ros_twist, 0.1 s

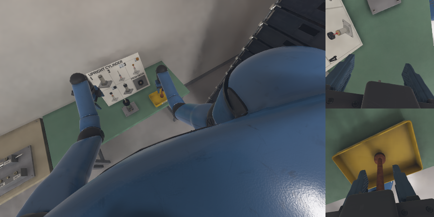R 568 -309 959, 0 0 -100, -19 -98 0, 50. L 646 143 1057, 0 0 -100, -88 48 0, 94. Base. Camera 84 -32 1750, 38 -22 -90, -51 -86 0

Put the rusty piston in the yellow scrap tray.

right_twist: {linear: {x: 0.004, y: -0.001, z: 0.134}, angular: {x: 0.00, y: 0.00, z: 0.00}}
right_gripper: {position: 0.050}
left_twist: {linear: {x: 0.000, y: 0.000, z: 0.000}, angular: {x: 0.00, y: 0.00, z: 0.00}}
left_gripper: {position: 0.094}
cmd_vel: {linear: {x: 0.000, y: 0.000}, angular: {z: 0.00}}
